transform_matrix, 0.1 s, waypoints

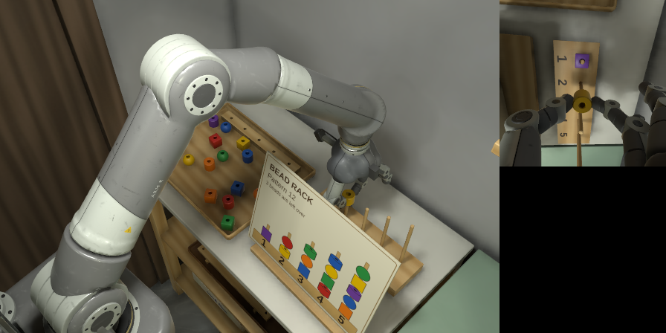R 645 -130 130, 5 -1 -100, 99 -12 5, 24, tips 0 -25 175, 30 94 176, 0 21 177, -30 96 176. Base. Camera -20 -485 1116, 45 45 -77, 67 -74 -5
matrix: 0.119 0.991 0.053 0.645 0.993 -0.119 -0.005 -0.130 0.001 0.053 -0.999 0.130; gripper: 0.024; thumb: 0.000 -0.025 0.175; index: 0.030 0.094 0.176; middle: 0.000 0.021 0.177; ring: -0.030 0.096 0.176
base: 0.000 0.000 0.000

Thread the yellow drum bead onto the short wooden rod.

matrix: 0.129 0.990 0.054 0.645 0.992 -0.128 -0.005 -0.130 0.002 0.055 -0.999 0.113; gripper: 0.010; thumb: 0.000 -0.017 0.173; middle: 0.000 0.009 0.173; ring: -0.030 0.095 0.176
base: 0.001 0.000 0.001
